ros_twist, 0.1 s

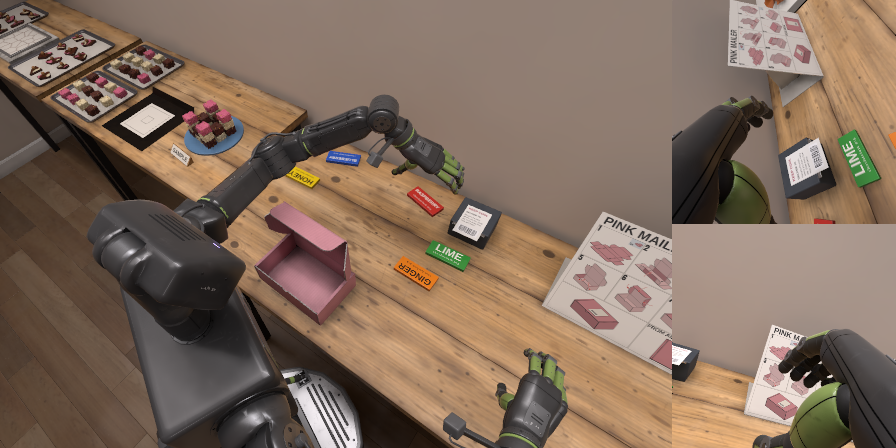R 469 -298 1097, 46 45 -76, 81 14 57, 64, tips 16 7 125, 21 86 125, 4 86 125, -13 86 122, -27 89 109. L 613 153 1108, 16 9 -98, -55 84 -2, 96, tips 15 32 111, 22 -125 111, 4 -126 112, -13 -127 108, -29 -122 88. Base. Camera 132 -338 1842, 25 55 -80, 86 -50 -8

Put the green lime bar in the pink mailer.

right_twist: {linear: {x: -0.002, y: -0.004, z: 0.002}, angular: {x: 0.00, y: 0.00, z: 0.00}}
right_gripper: {position: 0.064}
right_thumb: {thumb_x: 0.000, thumb_y: 0.000, thumb_z: 0.000}
right_index: {index_x: 0.000, index_y: 0.000, index_z: 0.000}
right_middle: {middle_x: 0.000, middle_y: 0.000, middle_z: 0.000}
right_ring: {ring_x: 0.000, ring_y: 0.000, ring_z: 0.000}
right_little: {little_x: 0.000, little_y: 0.000, little_z: 0.000}
left_twist: {linear: {x: -0.004, y: -0.003, z: 0.003}, angular: {x: 0.00, y: 0.00, z: 0.00}}
left_gripper: {position: 0.096}
left_thumb: {thumb_x: 0.000, thumb_y: 0.000, thumb_z: 0.000}
left_index: {index_x: 0.000, index_y: 0.000, index_z: 0.000}
left_middle: {middle_x: 0.000, middle_y: 0.000, middle_z: 0.000}
left_ring: {ring_x: 0.000, ring_y: 0.000, ring_z: 0.000}
left_little: {little_x: 0.000, little_y: 0.000, little_z: 0.000}
cmd_vel: {linear: {x: 0.111, y: 0.001}, angular: {z: -0.38}}
